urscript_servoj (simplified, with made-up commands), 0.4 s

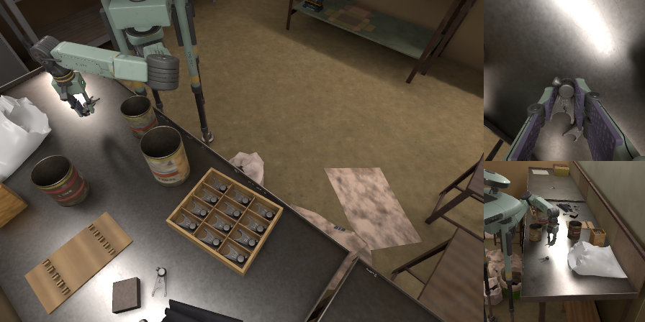R joints -22 110 70 130 61 91 -116, 441 -250 84, 0 0 -100, 7 -100 0, 26. Torso joints 608. Base. Camera 1266 256 840, -57 6 -82, 11 99 -1
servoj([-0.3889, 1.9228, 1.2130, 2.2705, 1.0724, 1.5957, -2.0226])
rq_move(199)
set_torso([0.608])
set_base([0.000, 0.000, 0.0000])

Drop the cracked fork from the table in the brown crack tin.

servoj([-0.4253, 1.9655, 1.2194, 1.9950, 1.0628, 1.7046, -2.0087])
rq_move(234)
set_torso([0.610])
set_base([0.000, 0.000, 0.0002])
